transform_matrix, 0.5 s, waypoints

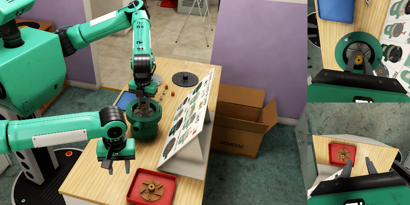R 687 -216 179, 1 0 -100, -86 -50 -1, 42. L 594 125 161, 0 1 -100, 99 14 1, 25. Base. Camera 1014 -631 873, -34 70 -63, 90 45 1
right matrix: 0.504 -0.864 0.010 0.687 -0.864 -0.504 0.002 -0.216 0.004 -0.010 -1.000 0.179; gripper: 0.042
left matrix: -0.140 0.990 0.003 0.594 0.990 0.140 0.015 0.125 0.014 0.005 -1.000 0.161; gripper: 0.025
base: 0.000 0.000 0.000

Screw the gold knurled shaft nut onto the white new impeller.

right matrix: 0.504 -0.864 0.011 0.687 -0.864 -0.504 0.002 -0.216 0.004 -0.010 -1.000 0.179
left matrix: 0.069 0.998 0.005 0.594 0.998 -0.069 0.013 0.124 0.014 0.004 -1.000 0.156; gripper: 0.000
